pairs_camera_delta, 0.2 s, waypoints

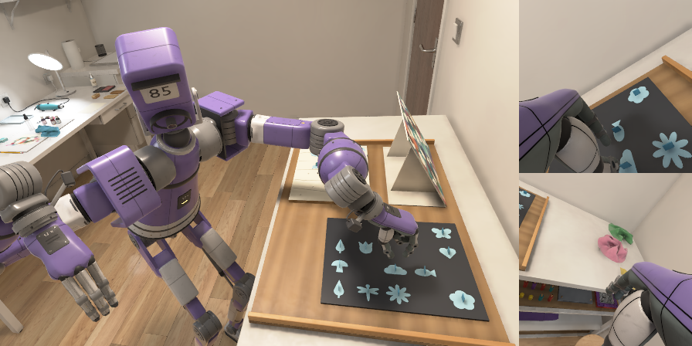R -297 203 616, 13 82 55, 74 29 -61, 96, tips 15 -12 123, 21 106 124, 4 106 125, -13 107 122. L 322 185 798, 20 82 53, -98 12 18, 8, tips 15 -30 124, 16 -63 126, 7 -44 74, -10 -40 66. Camera 1587, -13 -82 -55

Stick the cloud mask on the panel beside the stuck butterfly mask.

R: position x=+0 y=+0 z=+0 rotation rx=+0.0 ry=-0.1 rz=-0.1 | L: position x=+5 y=+28 z=+20 rotation rx=+0.2 ry=+0.2 rz=+0.0 grip=-8 thumb thumb_x=+1 thumb_y=-8 thumb_z=+0 index index_x=+0 index_y=+8 index_z=+0 middle middle_x=+0 middle_y=+1 middle_z=-1 ring ring_x=+0 ring_y=+0 ring_z=+0
